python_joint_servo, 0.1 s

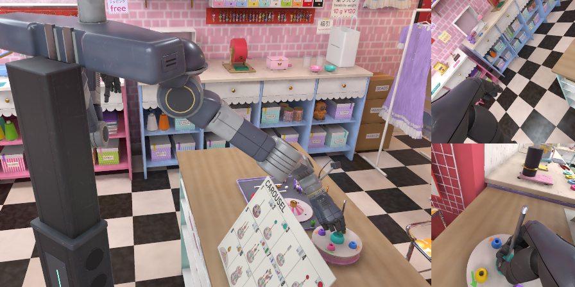R joints 53 55 -101 43 25 -76 164, 470 -564 77, 33 -35 -88, -72 -69 0, 0, tips 14 42 121, 18 55 127, 7 45 62, -10 43 56, -22 42 51. L joints 21 27 11 122 1 -113 -9, 410 368 359, 0 0 -100, -92 -39 1, 96, tips 15 12 123, 21 -106 124, 4 -106 125, -13 -107 122, -28 -104 102. Torso joints 757. Base. Camera -587 -718 858, 77 46 -44, 53 -85 3
right.servo_j([0.921, 0.953, -1.767, 0.748, 0.435, -1.329, 2.869])
right.gripper.move(0.000)
right.move_thumb(0.014, 0.042, 0.121)
right.move_index(0.018, 0.055, 0.127)
right.move_middle(0.007, 0.045, 0.062)
right.move_ring(-0.010, 0.043, 0.056)
right.move_little(-0.022, 0.042, 0.051)
left.servo_j([0.368, 0.470, 0.194, 2.136, 0.016, -1.964, -0.155])
left.gripper.move(0.096)
left.move_thumb(0.015, 0.012, 0.123)
left.move_index(0.021, -0.106, 0.124)
left.move_middle(0.004, -0.106, 0.125)
left.move_ring(-0.013, -0.107, 0.122)
left.move_little(-0.028, -0.104, 0.102)
torso.move(0.757)
base.move(0.000, 0.000, 0.000)

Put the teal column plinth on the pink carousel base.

right.servo_j([0.936, 0.952, -1.773, 0.757, 0.428, -1.326, 2.868])
right.gripper.move(0.015)
right.move_thumb(0.014, 0.021, 0.123)
right.move_index(0.016, 0.073, 0.128)
right.move_middle(0.007, 0.044, 0.069)
right.move_ring(-0.010, 0.040, 0.061)
right.move_little(-0.021, 0.040, 0.056)
